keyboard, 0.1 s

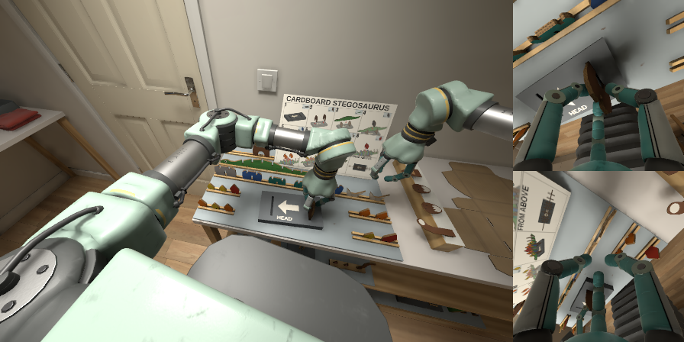R 403 422 359, 0 100 0, -21 0 -98, 24, tips 0 -20 147, 17 10 146, -17 10 146. L 183 499 301, 1 100 -2, 99 -2 -15, 22, tips 0 21 146, 16 -10 146, -16 -10 146. Base. Camera 585, 0 75 66, 100 0 0

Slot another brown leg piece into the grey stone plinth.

L> a1 r17 w4 q1 z2
